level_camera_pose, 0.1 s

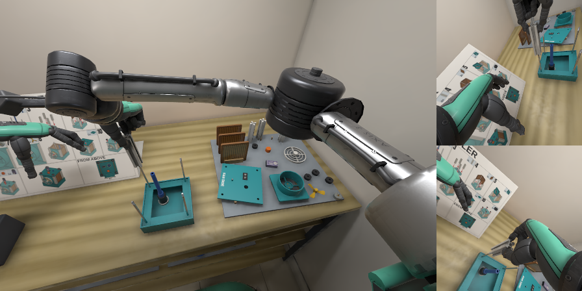R -222 296 313, -1 100 2, -20 -2 98, 5, tips 16 34 124, 15 63 125, 7 44 66, -10 42 59, -21 41 53. L -424 358 302, 14 98 -10, -59 0 -80, 96, tips 15 12 123, 21 -106 124, 4 -106 125, -13 -107 122, -28 -104 102. Base. Head -14 41. Camera 550, 1 70 71, 100 -1 0
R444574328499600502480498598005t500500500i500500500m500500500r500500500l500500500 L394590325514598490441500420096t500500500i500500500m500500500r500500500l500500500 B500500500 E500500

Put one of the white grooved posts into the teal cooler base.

R444577328499600502480498598000t501506498i500494498
